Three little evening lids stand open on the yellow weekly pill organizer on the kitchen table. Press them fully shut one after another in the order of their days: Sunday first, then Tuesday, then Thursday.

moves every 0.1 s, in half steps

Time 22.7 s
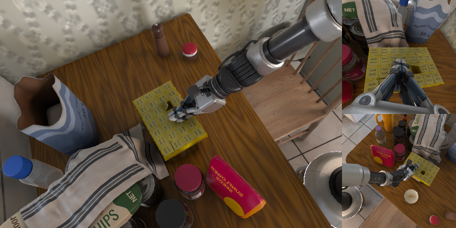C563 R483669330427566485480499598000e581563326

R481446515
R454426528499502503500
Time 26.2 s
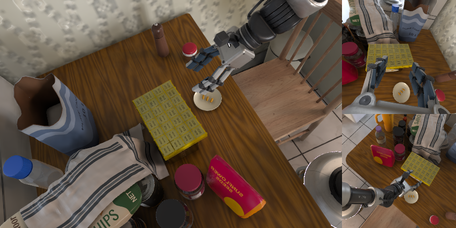C563 R501646349427566486481500598069e596541335

hold
hold
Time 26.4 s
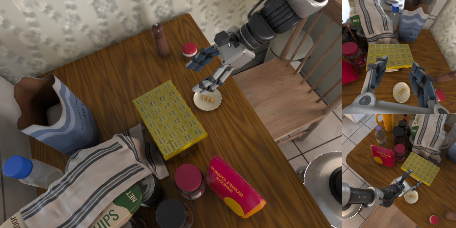C563 R501646349427567486481500598069e596541335

hold
hold
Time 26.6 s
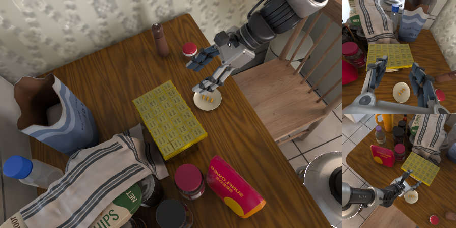C563 R501646349427567486481500598069e596541335

hold
hold
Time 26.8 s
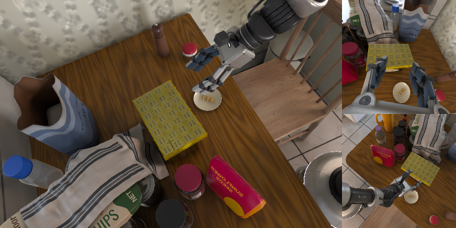C563 R501646349427567486481500598069e596541335

hold
hold
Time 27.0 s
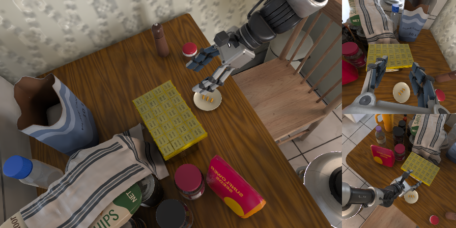C563 R501646349427567486481500598069e596541335

done
